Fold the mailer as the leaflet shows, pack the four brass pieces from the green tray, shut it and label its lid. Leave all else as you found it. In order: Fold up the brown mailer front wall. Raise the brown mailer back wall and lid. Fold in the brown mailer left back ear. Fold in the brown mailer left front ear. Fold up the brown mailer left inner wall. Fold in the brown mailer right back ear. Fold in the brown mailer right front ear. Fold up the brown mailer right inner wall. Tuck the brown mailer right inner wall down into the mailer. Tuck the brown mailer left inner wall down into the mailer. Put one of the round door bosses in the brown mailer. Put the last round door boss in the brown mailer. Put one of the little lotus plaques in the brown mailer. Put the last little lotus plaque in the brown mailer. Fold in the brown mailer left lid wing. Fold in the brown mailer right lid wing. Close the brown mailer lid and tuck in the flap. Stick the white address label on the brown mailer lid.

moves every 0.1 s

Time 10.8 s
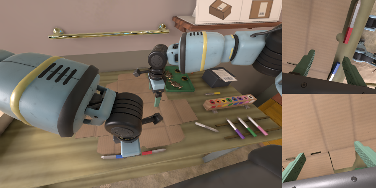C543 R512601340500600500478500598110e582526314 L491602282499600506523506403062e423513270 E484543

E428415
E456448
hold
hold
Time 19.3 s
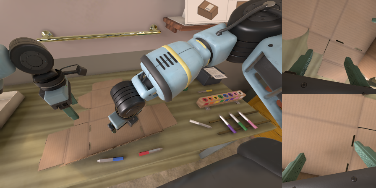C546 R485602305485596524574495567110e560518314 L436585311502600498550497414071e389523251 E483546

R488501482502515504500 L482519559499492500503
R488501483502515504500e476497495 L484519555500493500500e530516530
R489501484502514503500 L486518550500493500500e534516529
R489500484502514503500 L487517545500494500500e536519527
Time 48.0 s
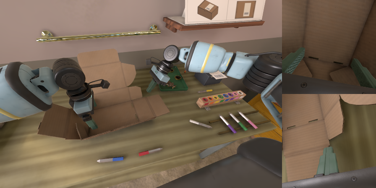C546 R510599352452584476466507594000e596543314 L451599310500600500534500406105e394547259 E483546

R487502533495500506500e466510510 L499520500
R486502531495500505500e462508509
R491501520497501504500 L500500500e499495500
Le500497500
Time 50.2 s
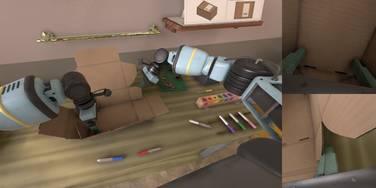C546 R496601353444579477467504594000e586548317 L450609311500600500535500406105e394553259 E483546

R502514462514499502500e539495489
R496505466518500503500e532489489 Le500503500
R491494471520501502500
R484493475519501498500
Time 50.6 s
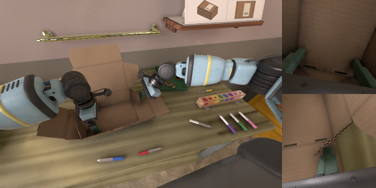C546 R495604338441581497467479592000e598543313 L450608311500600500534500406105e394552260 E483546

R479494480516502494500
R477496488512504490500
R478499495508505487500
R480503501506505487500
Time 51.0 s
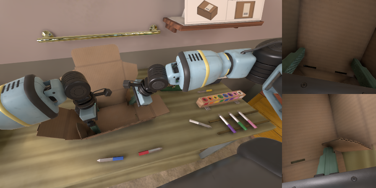C546 R487602331452587516468466588000e588534316 L450608311500600500534500406105e394552260 E483546

R482504503504505489500e462486506
R490504503502503493500e475493503
R499502503500501498500e495497501
R519502504496500501500
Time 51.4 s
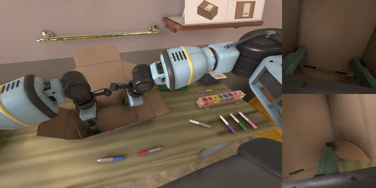C546 R483602332463590522468465588000e578530317 L451608311500600500534500406105e394551260 E483546

R538501505492501503510
R545500506489507502508
R543502504487515499522e533499490
R539500501485524496500
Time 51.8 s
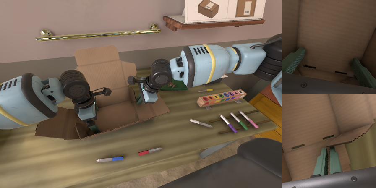C546 R500602333463592513479478595006e594531314 L450608311500600500534500406105e394551259 E483546

R538498497485532494531
R536498491486539493500
R534496487489543493516e514489492
R532497483492545494500e511487492
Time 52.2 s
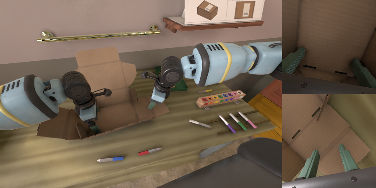C546 R516601330478597510531497595051e601529311 L450608311500600500534500406105e394552260 E483546

R530498480495545495511e511489492
R526501474496541496500e511493493
R522503469497537497500e508496495
R513504464498531499500e504499498
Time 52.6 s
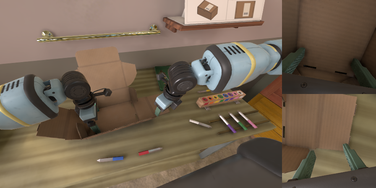C546 R528601319492599515580498560062e606526308 L450609311500600500534500406105e394552260 E483546

R504506462498524501500e497501501
R493508467499517502500e488499506
R484507476501511502500e479501511
R479507490502506502500e476502512
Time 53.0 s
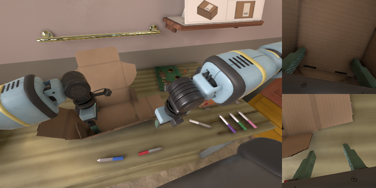C546 R526603305494598517593499537062e602526310 L450609311500600500534500406105e394552260 E483546

R480507505502503502500e479501509
R485507518
R488504527
R488503532498500499500
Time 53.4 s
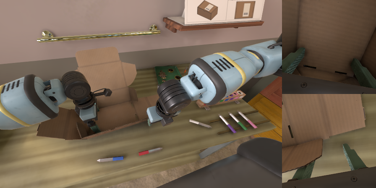C546 R519605310493598519594500534062e595526313 L451608311500600500534500406105e394552260 E483546

R486503533495500498500
R480503528490500496500
R474503521485500495500
R469502510482500494500e459506511
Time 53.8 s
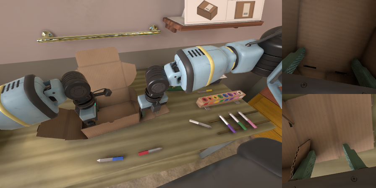C546 R511606321499600505594500534062e585529316 L450608311500600500534500406105e394552260 E483546

R468501500482500494500e458506508
R469500490484500495500e459509506
R474501486487500496500e468507503
R485501490492501498500e482504501
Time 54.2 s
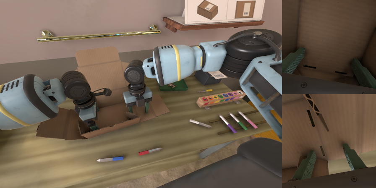C546 R499606317507598481594500535062e569532318 L451608311500600500534500406105e394551260 E483546

R497500499499501500500e498500500
R518501512507500502500e521497499
R535500524513500504500e542491496
R541497527513500506500e551490492
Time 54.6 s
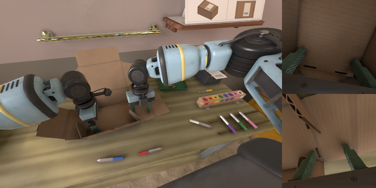C546 R505606321504599489594500534062e576530318 L451608311500600500534500406105e394551260 E483546

R539496525510500505500
R536498523506500504500
R533498523503500503500
R531497523500500503500
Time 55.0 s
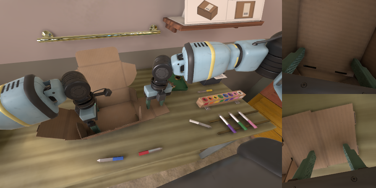C546 R520604331497600499594503534062e594529314 L450608311500600500534500406105e394552260 E483546

R527497522499500503500e525500490
R517499514e514500494
Re505501498
hold
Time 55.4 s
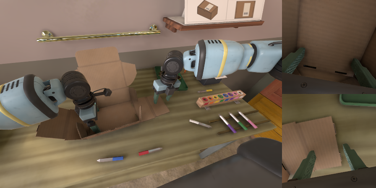C546 R528603337494600498594506534062e601530311 L450608311500600500534500406105e394551260 E483546

hold
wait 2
R499502502
hold
hold
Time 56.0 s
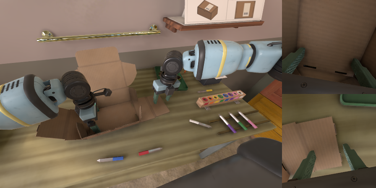C546 R527603337494600498594506534062e601530311 L451608311500600500534500406105e394552260 E483546

R500501502
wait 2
R500509498500494500500
R501516495500489500500
R500516496500492500500
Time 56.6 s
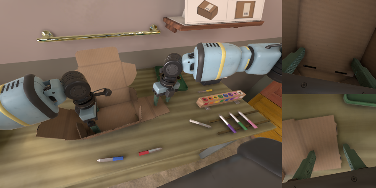C546 R528606336494600498591506542062e601532311 L451608311500600500534500406105e394552260 E483546

R497511499
R494506500
R492505499
R490505498
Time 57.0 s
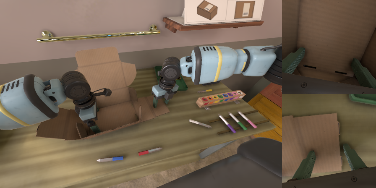C546 R527608335496600499590504543063e600533312 L450608311500600500535500406105e394552260 E483546

R489504498e495497502
R491503498e497498501
R494501499501500503500
R494500500510500507500
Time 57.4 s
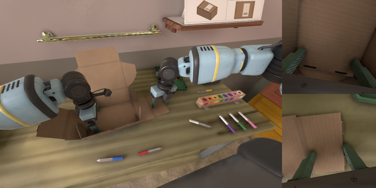C546 R525608334496600500590504543063e598532312 L450608311500600500534500406105e394552259 E483546

R494497500518502512500
R493496502513511514500
R493494504503518514500
R494492503499513512500
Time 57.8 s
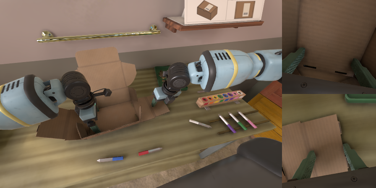C546 R525607335482597518594512531063e607533308 L450608311500600500535500406105e394552259 E483546

R494488500499504510500
R494485498499499508500e510496493 Le500507499
R493482496498498507500
R491476496498499506500
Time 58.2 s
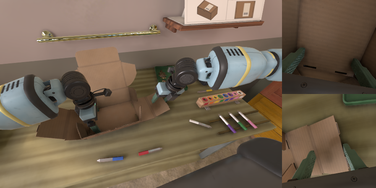C546 R524600335472594518593522528063e612532305 L450608311500600500534500406105e394552259 E483546

R488468495498499505500
R482464494
R477464492498500502497e485481505
R468465490497500500500e476476509
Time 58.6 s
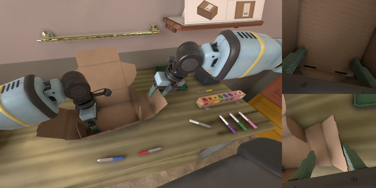C546 R518586332468593516592526529061e610527306 L450608311500600500534500406105e394552260 E483546

R460466488496499498489
R453475485493498495500
R450485484490497493495
R449496483487494495500e443493515
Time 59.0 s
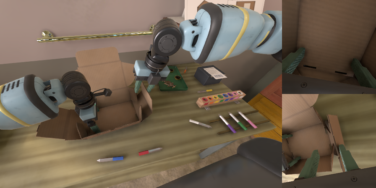C546 R500575326475597507593522529045e590518312 L450608311500600500534500406105e394552260 E483546

R451504484486491499495
R457510486488493508500
R468512491492498514500
R497506501498500507500
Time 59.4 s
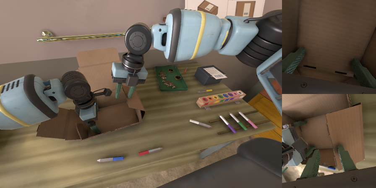C546 R483577319468594488588534532040e577523316 L451608311500600500534500406105e394552260 E483546

R525500510502500496497e518495496
R540499516503500492500e523492494
R542503517502500493490e527495493
R542508516501501495500
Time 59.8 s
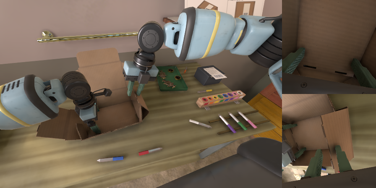C546 R496577324475596491590527533027e586521314 L450608311500600500534500406105e394552260 E483546

R540511515501500498488
R538514515500500502500
R533514514498500504485 L500513500
R520509508498500503500 L500501500
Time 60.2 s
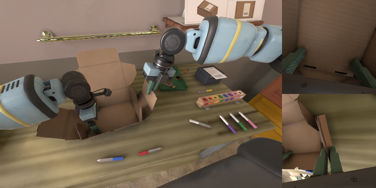C546 R512581330474596491590528533003e600526311 L450608311500600500534500406105e394552259 E483546

R506504503 L500486500
L499469499
L498457498
L495458498501501498500e494478496
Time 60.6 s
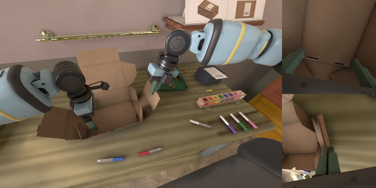C546 R514582330472596490590529533002e602527310 L450597310500600500535500406105e393547259 E483546

L491462497501501496503
L484469495502500494500
L478476492503500492500
L472486490503500489500
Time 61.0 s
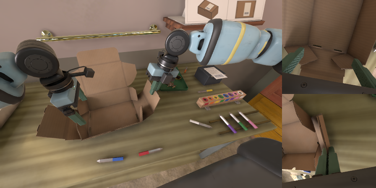C546 R514582330473596490590529533002e602527310 L444583308509600504534500406108e386541252 E483546

L470494490503500488500
L479499494503500492500
hold
L500500500
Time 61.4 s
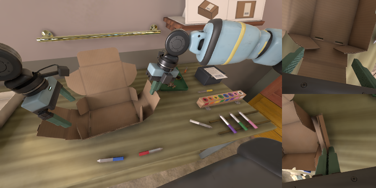C546 R514582330473596490590529533002e602527310 L436582305520598508534500406108e378544242 E483546

hold
hold
hold
R500499500
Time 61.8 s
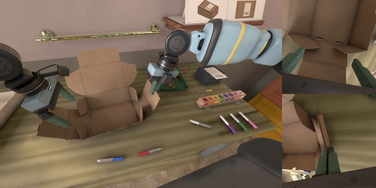C546 R514582330473596490590529533002e602527310 L436582305520598507534500406108e378544242 E483546

R500499499
hold
hold
hold
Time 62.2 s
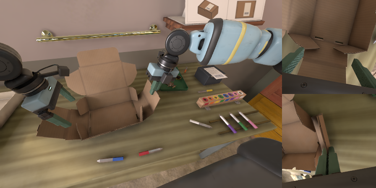C546 R514582330473596490590529533002e602527310 L436582305520598507534500406108e378544242 E483546

L501506503500498501500
L502511507500496501500
L502514508500495501500
L502514508500495501500
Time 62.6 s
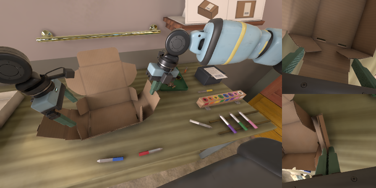C546 R514582330473596490590529533002e602527310 L436586308518598508539501408108e379545243 E483546

L502515505e503502504
L502514502500500502492
L505513500499502505500
R501500501499500501520 L509513500498503508484
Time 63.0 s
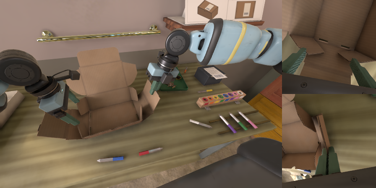C546 R514582330472596491590529533002e602527310 L437588309513599509540504408092e381545246 E483546

R507496503499500503500 L513514500497505509500
R514491506498500506530 L512514501497505508500
R522491511497500508500e523504488 L508514499497503505500
R527493515497500509505 L503515498498501502500
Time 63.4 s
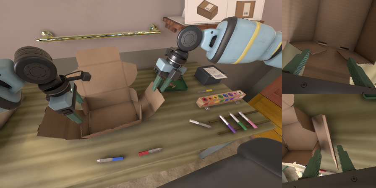C546 R521579333464592488587539531040e609529307 L440588310504600507535506406085e385543251 E483546

R530499517497500509500 L501515498
R531506518497500507505
R529516517498500505500
R523522514498500504505
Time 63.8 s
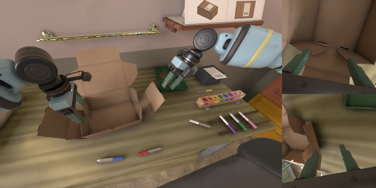C546 R533582340454588484582548530050e618534301 L440588310504600507535506406085e385543252 E483546

R517527509
R512527506500500501500e507508495
R506518503500500501500
R502507502
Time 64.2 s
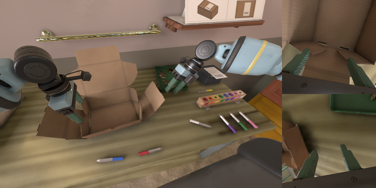C546 R538591342452586483581551529051e621538299 L440587310504600507535506406085e385543252 E483546

hold
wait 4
R499500502
hold
hold
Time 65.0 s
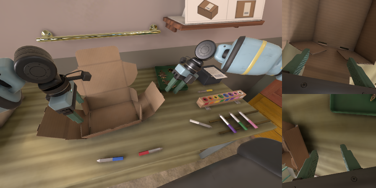C546 R537591342452586483581551529051e621538300 L441587310504600507535506406085e385543252 E483546

R499501501
hold
R494500499
R484498496500500499500
R475496493
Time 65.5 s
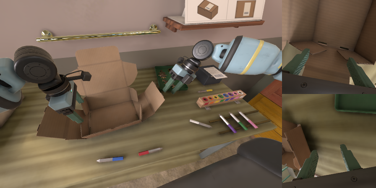C546 R533590341453587483582550529051e620538301 L440587310504600507535506406085e385543252 E483546

R472495492
R472493492500500501503
R470490491499500502500e488493508
R469489491499500503500e486494509
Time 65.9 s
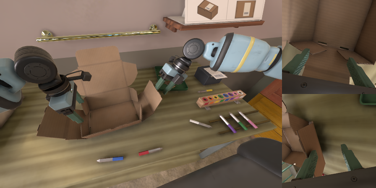C546 R521586336451586483581551529053e614536305 L440588310504600507535506406085e385543252 E483546

R469490491499500504500e487496508
R471495491497500507517e489501507
R473499492497500510500
R476505493496500511518 L501516498499501501484
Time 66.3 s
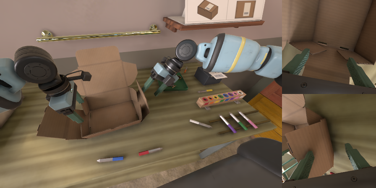C546 R509584332442579480574561527078e610536307 L441588310504600507535506406082e385543252 E483546

R477506494496500512500 L502517497499501502500
R476506494496500511495 L502517497499501502476
R474505493498500507500 L502519496
R474506492499500502492 L501518497498500500482
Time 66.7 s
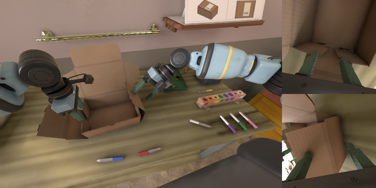C546 R499586328433570476566571524073e607542309 L441590309502600508534507406040e385543252 E483546

R475506492501500497500 L500520496496500499500
R478506493502499493492e478488510 L500518497495500499492
R481506495503499489500e475481510 L500519497494500499500
R486507497505500486500 L500517498495501499500
